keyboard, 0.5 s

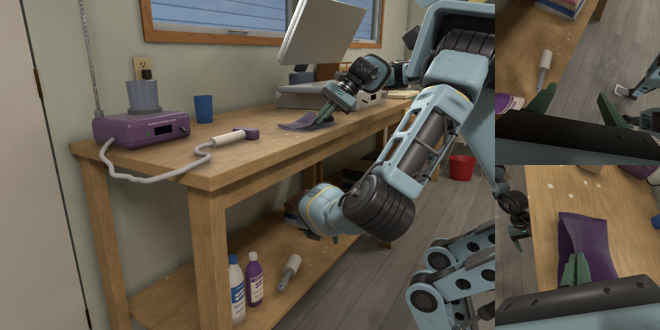R 226 182 1094, -69 72 -9, -65 -55 52, 2. L 215 534 959, 28 78 56, 89 1 -46, 78. Camera 1064, -1 28 96, 100 4 0

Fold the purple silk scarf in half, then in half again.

R> a4 r16 w1 k1 l1 L> d18 r1 s11 i2 e2 l1
